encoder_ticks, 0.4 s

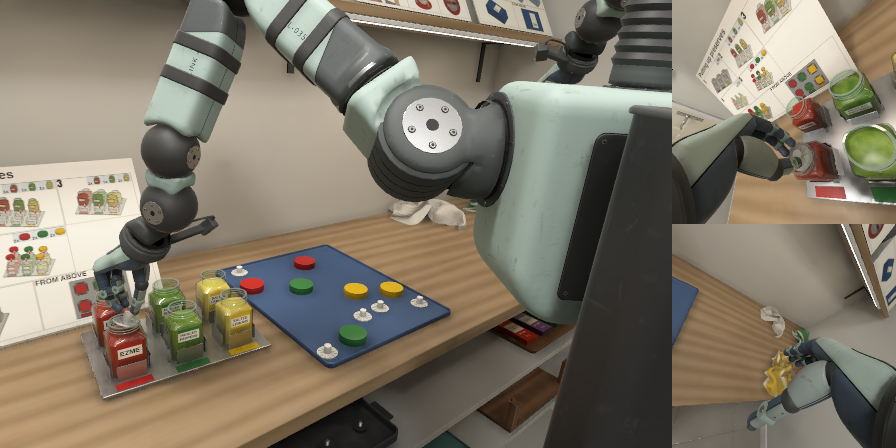R joints 153 25 62 115 66 -15 -3, 461 -102 396, 0 0 -100, 100 0 0, 81, tips 13 -10 103, 18 89 104, 3 90 105, -11 90 102. L joints 146 40 -68 125 -21 30 -5, 206 590 117, -1 0 -100, -41 -91 1, 11, tips 13 -28 105, 20 -53 105, 5 -50 105, -9 -36 47. Torso joints 772. Base. Camera -428 333 485, 94 -6 -33, -4 -100 7
3790,2334,2753,3355,2794,1881,2014,81,13,-10,103,18,89,104,3,90,105,-11,90,102,3713,2503,1275,3467,1808,2386,1991,11,13,-28,105,20,-53,105,5,-50,105,-9,-36,47,772,0,0,2048

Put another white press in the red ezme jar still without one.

3790,2334,2753,3355,2794,1881,2014,81,13,-10,103,18,89,104,3,90,105,-11,90,102,3607,2296,1553,3566,2112,2377,2473,25,13,-20,104,20,-58,105,5,-58,106,-9,-35,53,772,0,0,2048
